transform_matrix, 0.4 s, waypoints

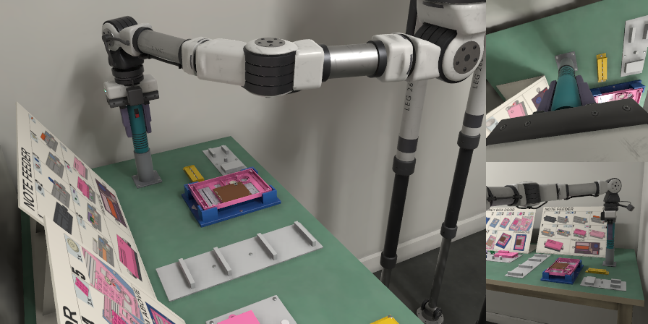R 747 -420 140, 0 0 -100, -99 11 0, 35. Base. Camera 1020 557 581, -43 -76 -48, -86 51 -5
matrix: -0.112 -0.994 -0.004 0.747 -0.994 0.112 -0.003 -0.420 0.003 0.004 -1.000 0.140; gripper: 0.035
base: 0.000 0.000 0.000

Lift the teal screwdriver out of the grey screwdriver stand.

matrix: -0.113 -0.994 -0.005 0.747 -0.994 0.113 -0.003 -0.420 0.003 0.004 -1.000 0.154; gripper: 0.025
